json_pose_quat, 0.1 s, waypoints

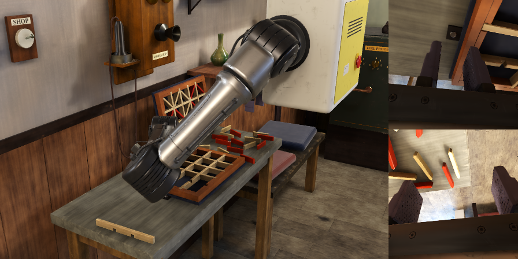R 371 -470 133, 0 0 -100, 0 -100 0, 94. L 375 169 62, 0 -1 -100, 2 -100 1, 32. Camera -315 1119 668, 49 -80 -35, -85 -53 -1
{"right": {"position": [0.371, -0.470, 0.133], "rotation": [0.000, 1.000, 0.000, 0.000], "gripper": 0.094}, "left": {"position": [0.375, 0.169, 0.062], "rotation": [0.004, 1.000, 0.012, 0.001], "gripper": 0.032}}

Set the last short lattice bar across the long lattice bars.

{"right": {"position": [0.370, -0.470, 0.133], "rotation": [0.001, 1.000, 0.000, 0.000]}, "left": {"position": [0.375, 0.204, 0.062], "rotation": [0.005, 1.000, 0.003, 0.003]}}
